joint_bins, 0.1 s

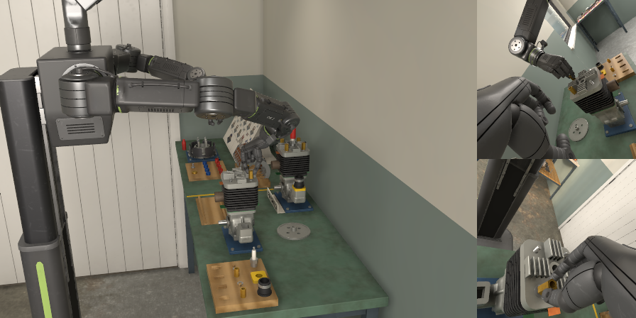R joints 89 10 -116 54 143 -80 -112, 513 -27 239, -2 0 -100, -80 60 2, 3, tips 12 28 104, 13 49 106, 6 37 55, -8 33 50, -18 33 45. L joints 79 80 -93 114 129 -37 -61, 447 228 313, 12 -29 -95, -35 88 -31, 18, tips 14 -18 90, 14 -60 91, 5 -36 62, -8 -34 55, -18 -32 50. Torso joints 856. Base. Camera 230 -1392 776, 17 93 -34, 98 -18 -2

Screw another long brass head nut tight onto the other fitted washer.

132 136 127 143 128 146 148 0 128 128 128 128 127 128 128 128 128 128 128 128 128 128 128 128 128 128 128 128 128 128 58 128 128 128 128 128 128 128 128 128 128 128 128 128 128 128 128 128 128 128
